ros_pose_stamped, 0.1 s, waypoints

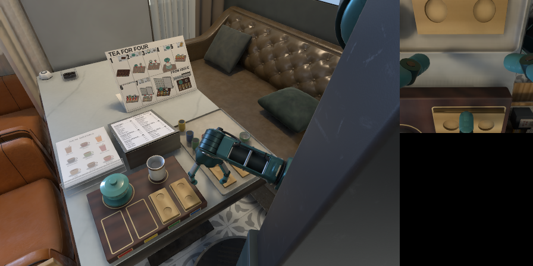R 219 215 67, -1 0 -100, -98 -18 1, 90, tips 0 -53 152, 47 27 152, -46 26 152. Base. Camera -259 191 726, 72 8 -69, 13 -99 2
pose: {position: {x: 0.2194, y: 0.2153, z: 0.0673}, orientation: {x: 0.767, y: -0.641, z: -0.004, w: 0.003}}
gripper: {position: 0.0899}
thumb: {thumb_x: 0.0000, thumb_y: -0.0531, thumb_z: 0.1523}
index: {index_x: 0.0465, index_y: 0.0269, index_z: 0.1522}
middle: {middle_x: -0.0459, middle_y: 0.0265, middle_z: 0.1523}
base: {forward: 0.0000, left: 0.0000, turn_left: 0.000}

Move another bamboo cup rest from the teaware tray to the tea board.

pose: {position: {x: 0.2705, y: 0.1594, z: 0.0665}, orientation: {x: 0.767, y: -0.641, z: 0.001, w: 0.000}}
gripper: {position: 0.0911}
thumb: {thumb_x: 0.0000, thumb_y: -0.0533, thumb_z: 0.1523}
index: {index_x: 0.0469, index_y: 0.0270, index_z: 0.1526}
middle: {middle_x: -0.0455, middle_y: 0.0261, middle_z: 0.1524}
